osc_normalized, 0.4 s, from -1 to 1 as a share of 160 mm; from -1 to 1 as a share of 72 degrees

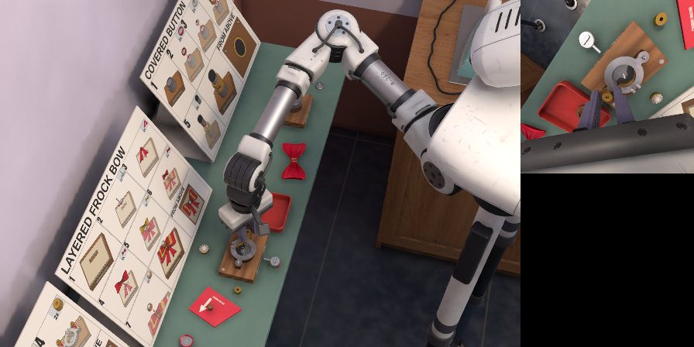R 566 265 51, 0 -1 -100, 26 97 -1, 21. Base. Camera -22 979 1550, 36 -46 -81, -81 -59 -2

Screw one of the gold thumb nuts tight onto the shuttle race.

[-0.001, 0.003, 0.000, 0.002, 0.004, 0.706, 0.62, 0.000, 0.000, 0.000]
